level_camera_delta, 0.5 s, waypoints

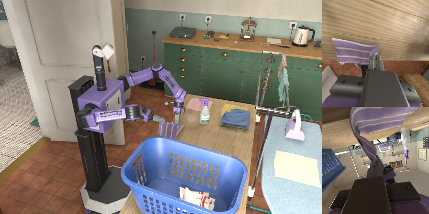R -2 1100 1592, 95 21 -22, 24 -4 97, 3. L 108 1102 1565, -8 97 -24, -33 -26 -91, 2. Base. Camera 2032, 0 53 85, 100 1 0

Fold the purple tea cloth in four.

R515510550464474508498 L515510545500500501498 B500500500
